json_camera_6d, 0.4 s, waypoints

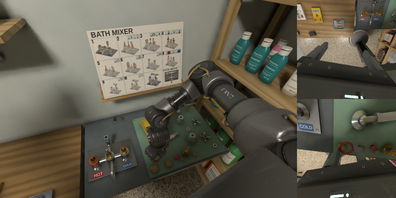R 40 292 702, 0 72 69, 77 -44 46, 43. L -401 99 237, 0 73 69, 100 -5 5, 110. Base. Head -27 43. Camera 767, 0 -73 -69
{"right": {"position": [0.040, 0.292, 0.702], "rotation": [-0.637, -0.533, 0.557, 0.771, -0.436, 0.464], "gripper": 0.043}, "left": {"position": [-0.401, 0.099, 0.237], "rotation": [-0.074, -0.685, 0.724, 0.997, -0.052, 0.053], "gripper": 0.110}, "base": [0.000, 0.000, 0.000], "head": [-0.476, 0.757]}

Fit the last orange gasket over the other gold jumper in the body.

{"right": {"position": [-0.077, 0.245, 0.679], "rotation": [-0.630, -0.535, 0.563, 0.777, -0.432, 0.458], "gripper": 0.033}, "left": {"position": [-0.402, 0.099, 0.238], "rotation": [-0.074, -0.685, 0.724, 0.997, -0.053, 0.052], "gripper": 0.110}, "base": [0.000, 0.000, 0.000], "head": [-0.474, 0.758]}
